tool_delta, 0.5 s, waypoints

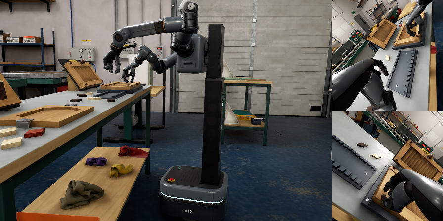R -249 119 1886, 0 100 0, -100 0 9, 14, tips 16 31 123, 25 63 124, 6 60 124, -13 40 63. L -294 56 1562, 0 100 0, 69 0 -72, 26, tips 17 -17 108, 27 -75 109, 6 -43 74, -13 -41 66. Base. Camera 1051, 0 17 99, 100 -2 0

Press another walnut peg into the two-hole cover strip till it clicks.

R500500499500500500489t501505500i500493500m500495501r500500504 L500499501500499499501t500501500i500500500m500500500r500500500 B500500501
